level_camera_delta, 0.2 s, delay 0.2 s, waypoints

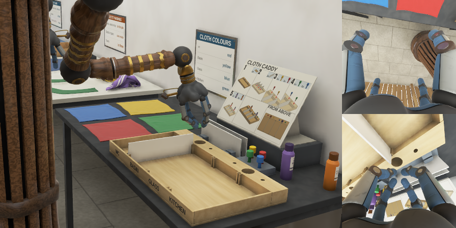R 136 569 1786, 30 95 4, 75 -25 62, 24, tips 0 -22 178, 22 0 179, 0 22 178, -22 0 179. L -531 412 1982, 0 100 0, 99 0 -14, 195, tips 0 110 179, 110 0 179, 0 -110 179, -110 0 179. Base. Camera 1521, 1 29 96, 100 -3 0

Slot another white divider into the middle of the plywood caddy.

R522500512499484496501t500500500i500500500m500499500r500500500 L500500500500500500500 B500500500
